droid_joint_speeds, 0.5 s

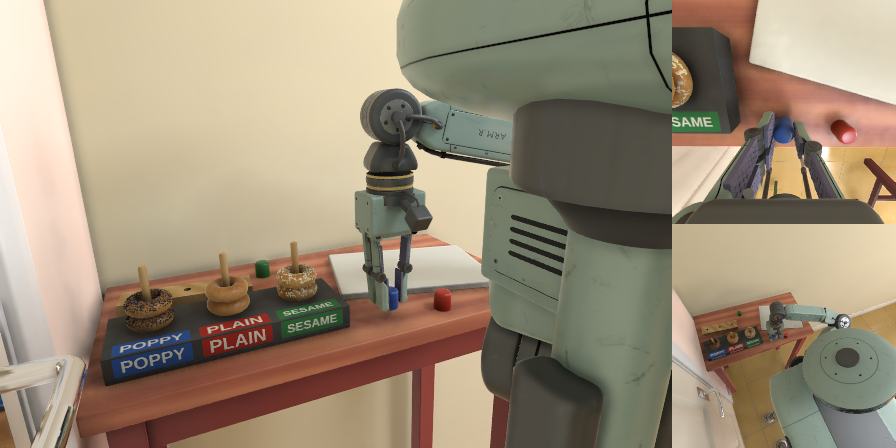R joints 67 104 -56 135 -56 102 -105, 499 23 41, 0 0 -100, 1 -100 0, 24. Torso joints 548. Base. Camera -10 303 307, 90 -35 -27, -37 -93 -4

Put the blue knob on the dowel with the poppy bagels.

[-0.54, 0.39, 0.02, -0.30, 0.22, -0.10, 0.35, 0.90, -0.003, 0.000, 0.000, 0.000]
